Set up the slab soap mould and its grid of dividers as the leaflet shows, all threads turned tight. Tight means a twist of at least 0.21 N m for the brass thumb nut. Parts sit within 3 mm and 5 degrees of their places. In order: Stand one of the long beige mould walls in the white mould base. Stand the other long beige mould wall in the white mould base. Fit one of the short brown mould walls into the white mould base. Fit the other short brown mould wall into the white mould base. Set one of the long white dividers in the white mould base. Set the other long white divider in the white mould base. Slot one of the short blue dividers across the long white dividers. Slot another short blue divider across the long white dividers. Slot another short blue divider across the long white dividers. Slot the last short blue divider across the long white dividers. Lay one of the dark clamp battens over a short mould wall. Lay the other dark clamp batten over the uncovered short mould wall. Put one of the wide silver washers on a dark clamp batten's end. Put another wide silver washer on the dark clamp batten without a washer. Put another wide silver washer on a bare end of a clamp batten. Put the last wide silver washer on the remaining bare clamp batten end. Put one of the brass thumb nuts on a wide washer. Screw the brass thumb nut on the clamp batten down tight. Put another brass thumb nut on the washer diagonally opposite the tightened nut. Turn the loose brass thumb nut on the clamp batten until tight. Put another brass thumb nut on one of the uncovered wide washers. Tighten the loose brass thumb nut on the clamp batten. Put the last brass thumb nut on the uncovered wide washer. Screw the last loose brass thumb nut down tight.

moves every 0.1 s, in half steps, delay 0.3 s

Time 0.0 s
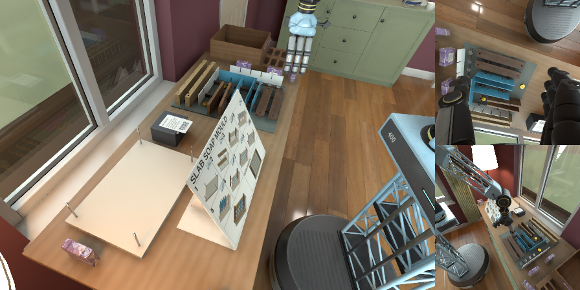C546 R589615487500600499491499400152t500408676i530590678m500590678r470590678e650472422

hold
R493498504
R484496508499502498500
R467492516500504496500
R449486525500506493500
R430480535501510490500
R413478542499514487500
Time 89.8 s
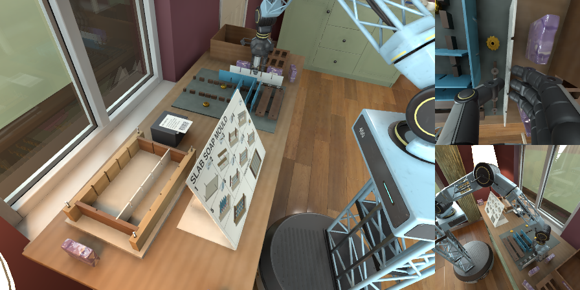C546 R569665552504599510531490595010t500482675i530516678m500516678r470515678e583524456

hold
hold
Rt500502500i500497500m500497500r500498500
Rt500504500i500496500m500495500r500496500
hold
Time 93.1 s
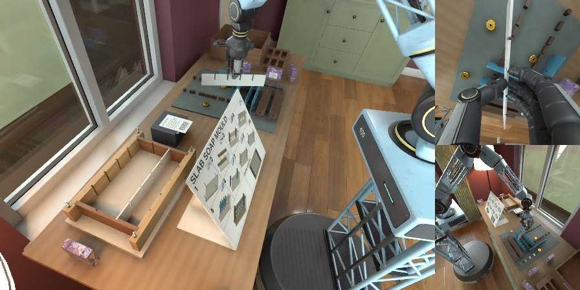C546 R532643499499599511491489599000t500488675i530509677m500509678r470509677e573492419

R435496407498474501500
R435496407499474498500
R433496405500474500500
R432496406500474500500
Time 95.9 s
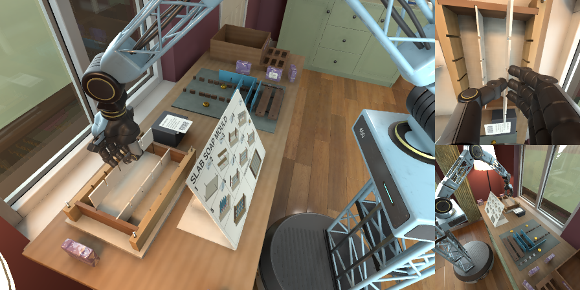C546 R443646372490599505408489537000t500488675i530509677m500509678r470509677e540504363

hold
R500500500
R497502499501500497500
R496504501
R496506501
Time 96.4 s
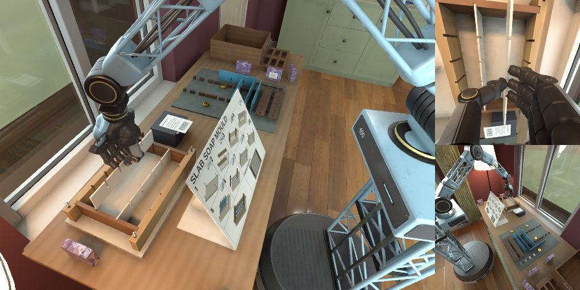C546 R443646372490599505408489537000t500488675i530509677m500509678r470509677e540505364

R500506500
R502508499
R500510500r500486493
R500510500
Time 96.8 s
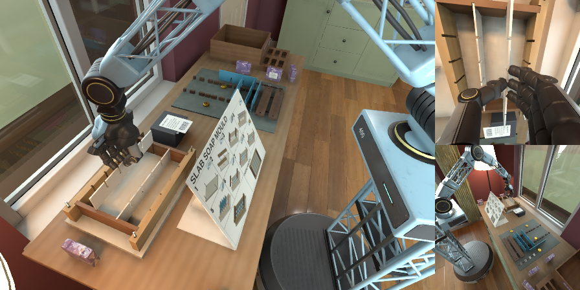C546 R442647372491599505408490537000t500488675i530509677m500509678r470509677e539506363

R501510502
R500512500
R500512500
R500512500
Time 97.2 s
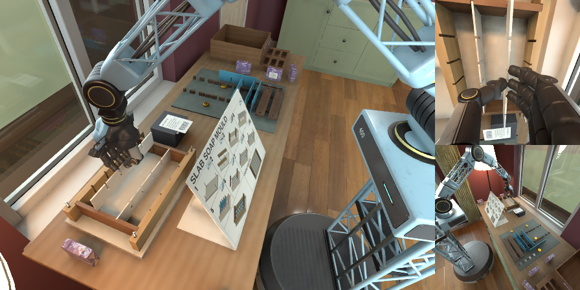C546 R442650372491599505408490537000t500488675i530509677m500509678r470509677e538507363

R501510502
R501512502
R500512500
R500512500
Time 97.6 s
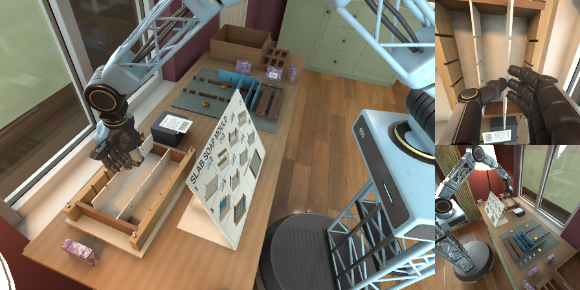C546 R442652372491599505408490537000t500488675i530509677m500509678r470509677e537509363

R500510500
R500510500
R500510500
R500512500
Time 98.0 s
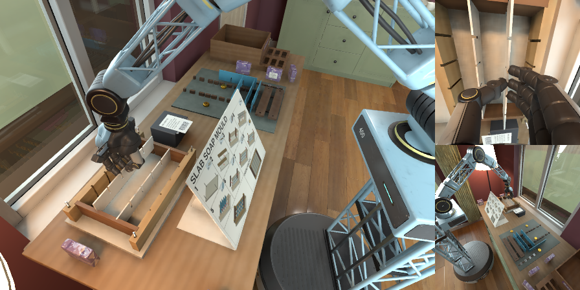C546 R442655372491599505408490537000t500488675i530509677m500509678r470509677e536510364

R500512500
R503512501
R502510499
R500510500
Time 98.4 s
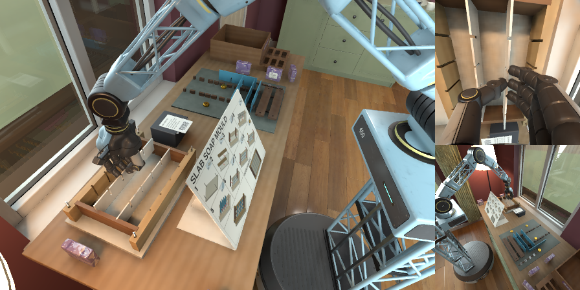C546 R442657372491599505408490537000t500488675i530509677m500509678r470509677e535512364

R500510500
R501512502
R501512502
R500510500
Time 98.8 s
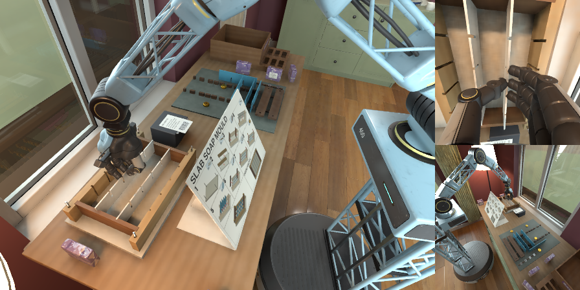C546 R442660372491599505408490537000t500488675i530509677m500509678r470509677e535513363

R500510500
R500510500
R500510500
R500500500
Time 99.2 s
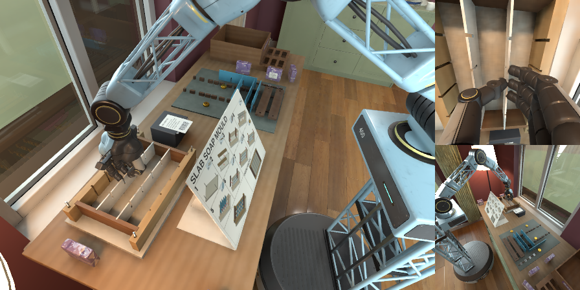C546 R443662372491599505408490537000t500488675i530509677m500509678r470509677e534514363

hold
hold
hold
hold
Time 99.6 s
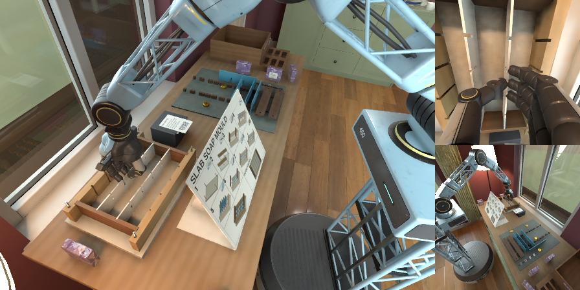C546 R442663372491599505408490537000t500488675i530509677m500509678r470509677e534515364

hold
Rt500519491i500489495m500488495r500489495
R500502500t500507497i500496498m500495498r500496498
Rt500499500i500501500m500501500r500501500
R502500499
hold
R500496500t500499500i500501500m500501500r500501500
R500488500t500498500i500502500m500502500r500502500
R501476502i500502500
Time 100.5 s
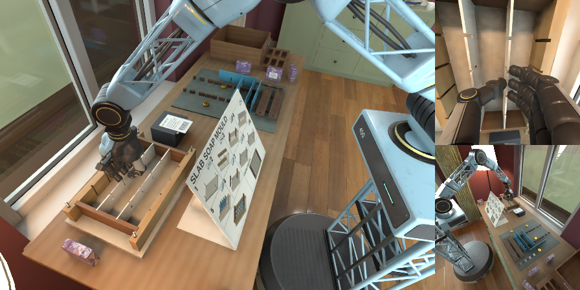C546 R443663372491599505408490537001t500486675i530511678m500511678r470511677e534515363

R507460510
R516454523t500499500i500502500m500503500r500502500
R535464549t500499500i500502500r500502500
R554480572i500502500r500502500
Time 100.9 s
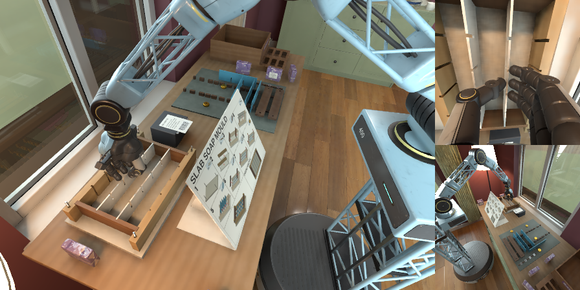C546 R443659372491599505408490537005t500484675i530513678m500512678r470512677e536511364

R562492588500498500500t500499500
R563496590t500499501r500501501
R565498589r500501501
R565498589
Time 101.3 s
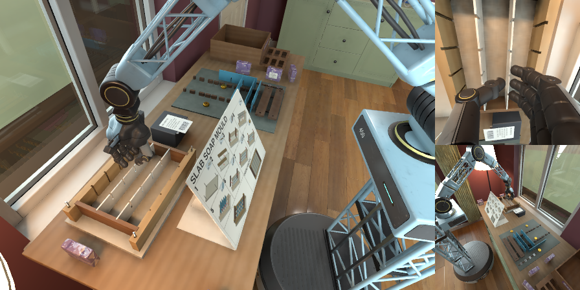C546 R451653383491599505408489537008t500484675i530515678m500515678r470514677e542503372

R566498591
R566500591499498498500
R566500591
R564498592
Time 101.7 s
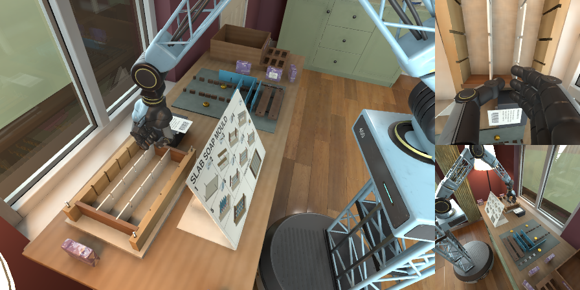C546 R464652402490599505407489536009t500483676i530515678m500515678r470515678e549498383

R566498591
R565498589
R566498591502498499500
R566498591
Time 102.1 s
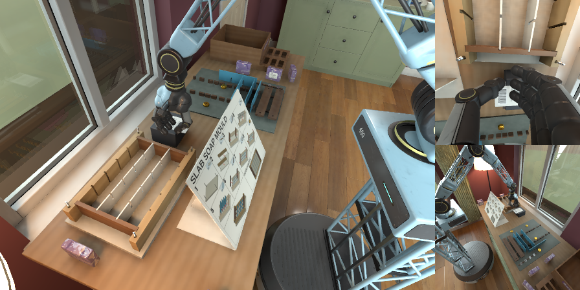C546 R478652421490599504407490536009t500483676i530515678m500515678r470515678e556494396

R566500591
R564500592
R565500589
R565498589500498500500
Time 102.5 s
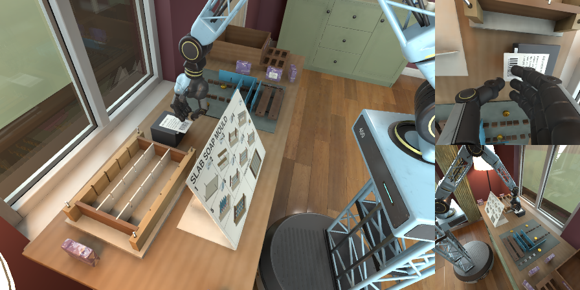C546 R491652440491599504407490535009t500483676i530515678m500515678r470515678e564492407

R565498589
R566500591
R566500591
R565498589500498500500
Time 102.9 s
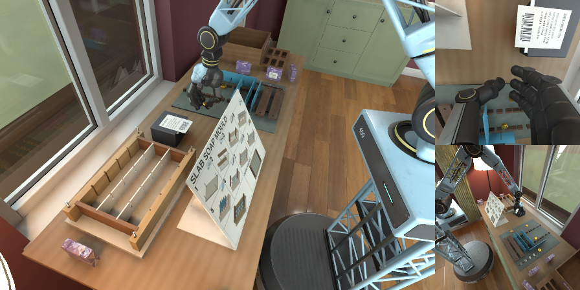C546 R505652459490599504406490534009t500483676i530515678m500515678r470515678e573492419

R566498591
R566500591
R565500589
R564500587
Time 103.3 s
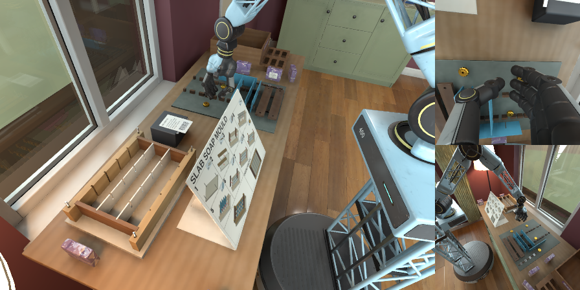C546 R518652478490599504406490533009t500483676i530515678m500515678r470515678e583493430

R563502586502500499500
R558510579
R541518557
R524524532
